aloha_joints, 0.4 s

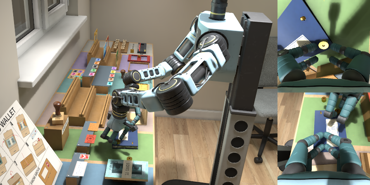R joints 26 8 -55 87 60 -64 38, 372 139 44, -11 70 -71, 99 15 0, 0, tips 18 -6 130, 19 7 130, -19 8 130, -19 -5 130. L joints 57 64 -89 110 60 -60 -62, 422 252 20, 15 -7 -99, 43 90 0, 27, tips 19 22 109, 19 -22 109, -19 -21 109, -19 21 109. Torso joints 711. Base. Camera 207 1393 795, 10 -90 -42, -99 -13 6
[0.997, 1.109, -1.558, 1.925, 1.053, -1.055, -1.077, 0.24, 0.019, 0.022, 0.109, 0.019, -0.022, 0.109, -0.019, -0.021, 0.109, -0.019, 0.021, 0.109, 0.445, 0.148, -0.958, 1.515, 1.041, -1.123, 0.663, 0.00, 0.018, -0.006, 0.130, 0.019, 0.007, 0.130, -0.019, 0.008, 0.130, -0.019, -0.005, 0.130, 0.711, 0.000, 0.000, 0.000]

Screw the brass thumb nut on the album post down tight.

[0.916, 1.064, -1.463, 1.929, 0.914, -1.260, 0.054, 0.24, 0.019, 0.022, 0.109, 0.019, -0.022, 0.109, -0.019, -0.021, 0.109, -0.019, 0.021, 0.109, 0.445, 0.148, -0.959, 1.511, 1.041, -1.122, 0.661, 0.00, 0.018, -0.004, 0.129, 0.019, 0.003, 0.129, -0.019, 0.006, 0.129, -0.019, -0.002, 0.129, 0.710, 0.000, 0.000, -0.001]
